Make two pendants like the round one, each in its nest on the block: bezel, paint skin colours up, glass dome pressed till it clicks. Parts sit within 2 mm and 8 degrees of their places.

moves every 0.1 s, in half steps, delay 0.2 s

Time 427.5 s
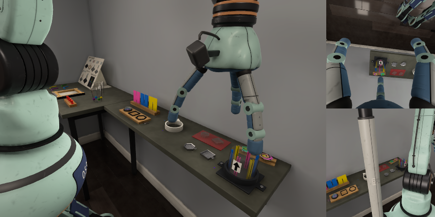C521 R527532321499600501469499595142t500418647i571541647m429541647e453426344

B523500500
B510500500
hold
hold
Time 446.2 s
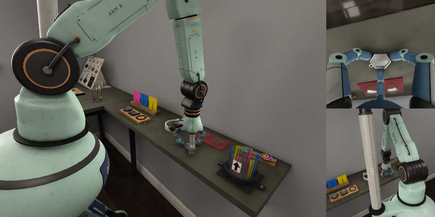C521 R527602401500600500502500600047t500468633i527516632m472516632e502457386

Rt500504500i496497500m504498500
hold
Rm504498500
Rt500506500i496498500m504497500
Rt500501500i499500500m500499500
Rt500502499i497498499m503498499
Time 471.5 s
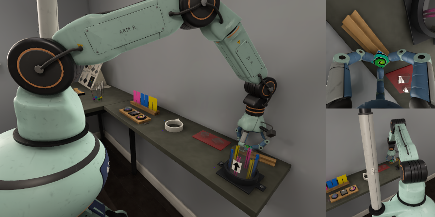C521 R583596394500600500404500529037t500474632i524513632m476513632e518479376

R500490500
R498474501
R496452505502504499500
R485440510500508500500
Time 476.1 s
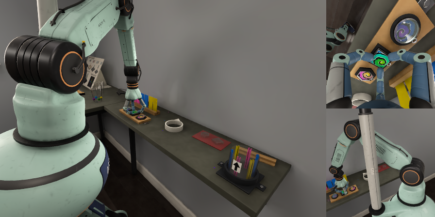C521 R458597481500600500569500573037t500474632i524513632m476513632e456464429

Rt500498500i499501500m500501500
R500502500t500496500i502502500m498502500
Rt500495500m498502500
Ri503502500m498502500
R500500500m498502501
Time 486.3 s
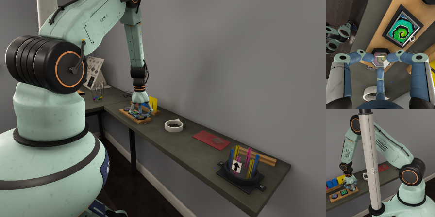C521 R469597467500600500575500566033t500476632i521512632m478512632e464459423

Rt500497500i502501500m498501500
Rt500498500
hold
Ri501501500m500500499
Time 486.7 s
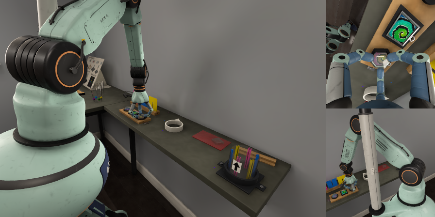C521 R469597467500600500575500566037t500474632i522512632m476513632e464459423

R500498500t500499500m501500500
R500494500m500501500
R500488500
R500484500
R500486500
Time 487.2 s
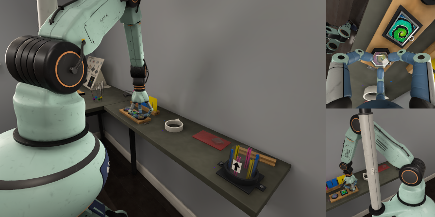C521 R469596467500600500575500566038t500473632i523513632m476513632e464459423

hold
hold
Rt500501500i499500500m501500500
Rt500511500i490495500m510494500
hold
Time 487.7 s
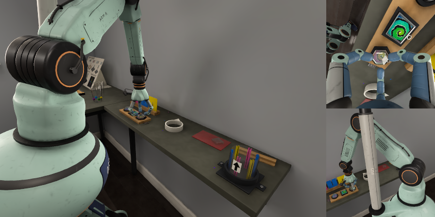C521 R469593467500600500575500566039t500473632i523513632m476514632e463457421

Rt500502500i497498499m502498499
Rt500507496i490494493m510494493
Rt500501500i498499500m502499500
Rm502499502
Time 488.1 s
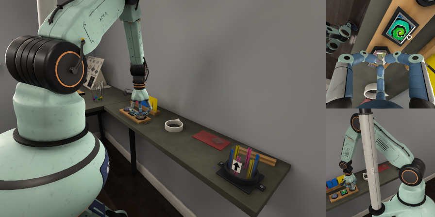C521 R469593467500600500575500566022t500481632i516509632m483509632e463457421

Rt500500501i499499501m501500501
R500504500t500509495i488493492m512493492
R500510500t500503498i496497497m505497497
R500512500t500498502i504502503m497502503
R500512500t500495504
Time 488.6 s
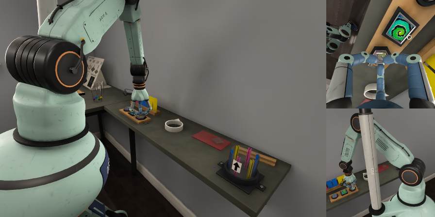C521 R469594467500600500575500566010t500486631i510506630m489506630e464457422

R500514500m494504504
R500520500t500496504i505503504m494504504
R500520500t500495505i505503505m494504505
R500520500t500494506i506504506m493504506
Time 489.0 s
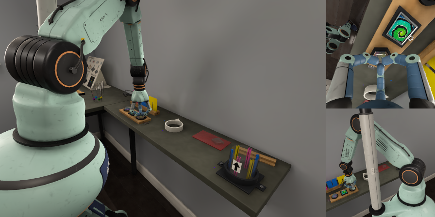C521 R469595467500600501575499566008t500487629i510506629m490506629e464458422

Rt500494507i507504506m492505507
Rt500493507i508505506m491505507
Rt500492508i508505507m491505508
Rt500490508i510506507m489506508
R500508500498500501500t500475508i522513506m477513506
R500490500t500470506i526515505m473516505
R503466496t500471504i524514502m474515503
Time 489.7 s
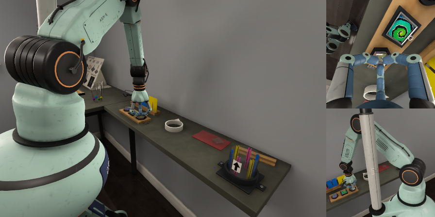C521 R469595467500600501575499566014t500486631i513508631m487507631e464458422

R508440494t500495498i503502498m495503499
R526442482500502500500t500508497i494496498m507496498
R552464466498504501500t500511497i491494498m510494498
R579484452498504501500m507496498
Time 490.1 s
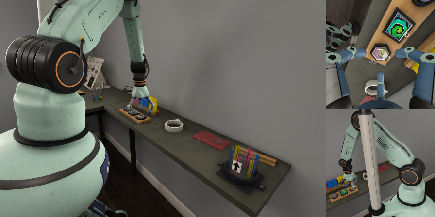C521 R470586466500600500575500566067t500459635i535521634m463521635e464451416

R598496437500506500500t500503499i497498499
R606500431500506500500
R607500428499506498500
R607500428499506498500
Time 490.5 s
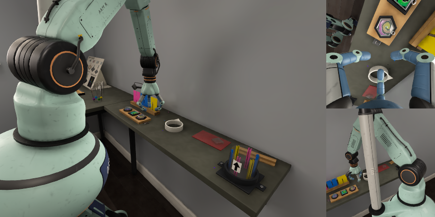C521 R486583457499600500578501563049t500468633i528516633m472516633e471449410

R609500427499504498500
R608500430499504498500
R608500430497506499500
R609500427497506499500
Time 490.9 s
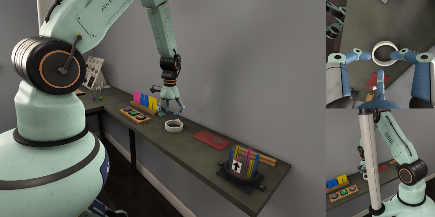C521 R510583441499600500580501560048t500469633i528516633m472516633e483449400

R610500426499506498500
R609500427499506498500
R606500431499506498500
R597508435499506498500
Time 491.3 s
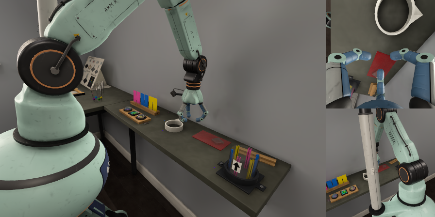C521 R534583426499600500582501557048t500469633i528516633m472516633e493452392

R582520446499504498500
R558536460
R531552481499502498500
R512550493
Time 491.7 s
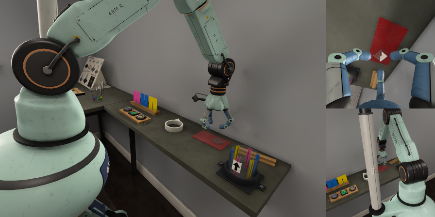C521 R555585413499600500585501553048t500469633i528516633m472516633e503459385

R504536498
R500518500
hold
hold
